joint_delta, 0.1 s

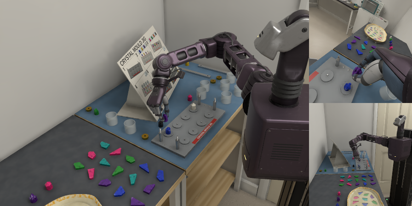R joints 106 77 -109 112 127 -62 -34, 381 -222 108, -27 13 -95, 44 90 0, 7, tips 13 24 104, 13 51 106, 5 38 53, -9 36 47, -18 35 43. Torso joints 617. Base. Camera 256 618 759, 15 -81 -57, -99 -15 -6

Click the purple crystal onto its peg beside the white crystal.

R500505500498502497494493t501511497i502490497m500500500r500500500l501499501 B495491498
